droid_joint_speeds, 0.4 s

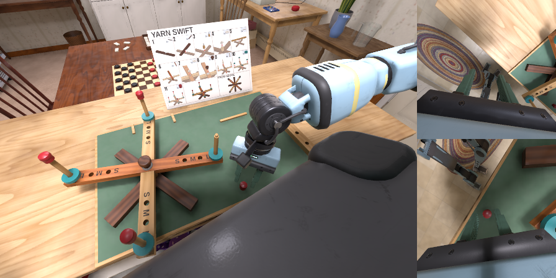R joints 131 66 -125 137 -86 62 118, 307 -235 862, -17 23 -96, 80 60 0, 35. L joints 120 79 -75 135 104 -102 78, 339 336 1023, 0 -1 -100, 34 -94 1, 49. Torso joints 411. Base. Head -30 51. Camera 177 -38 1311, 54 -32 -78, -51 -86 0

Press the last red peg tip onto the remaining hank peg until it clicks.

[-0.16, -0.01, 0.03, -0.04, -0.10, -0.05, 0.00, 0.68, 0.00, 0.00, 0.00, 0.00, 0.00, 0.00, 0.00, 0.55, 0.000, 0.000, 0.000, 0.000, 0.00, 0.00]
